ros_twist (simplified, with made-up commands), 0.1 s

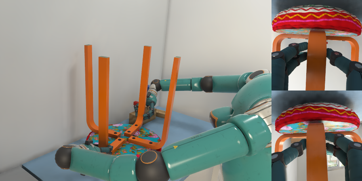R 569 -220 135, 1 86 -51, -100 0 -1, 28, tips 0 -24 145, 12 22 147, -12 21 146. L 570 171 131, -1 -94 -33, 100 -1 0, 29, tips 0 23 145, 12 -22 146, -12 -22 147. Base. Camera 110 960 663, 37 -88 -30, -91 -41 7

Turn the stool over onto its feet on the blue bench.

right_twist: {linear: {x: -0.007, y: 0.003, z: 0.014}, angular: {x: 0.00, y: 0.00, z: 0.00}}
right_gripper: {position: 0.013}
right_thumb: {thumb_x: 0.000, thumb_y: 0.000, thumb_z: 0.000}
right_index: {index_x: 0.000, index_y: 0.000, index_z: 0.000}
right_middle: {middle_x: 0.000, middle_y: 0.000, middle_z: 0.000}
left_twist: {linear: {x: -0.006, y: -0.001, z: 0.009}, angular: {x: 0.00, y: 0.00, z: 0.00}}
left_gripper: {position: 0.014}
left_thumb: {thumb_x: 0.000, thumb_y: 0.000, thumb_z: 0.000}
left_index: {index_x: 0.000, index_y: 0.000, index_z: 0.000}
left_middle: {middle_x: 0.000, middle_y: 0.000, middle_z: 0.000}
cmd_vel: {linear: {x: 0.000, y: 0.000}, angular: {z: 0.00}}
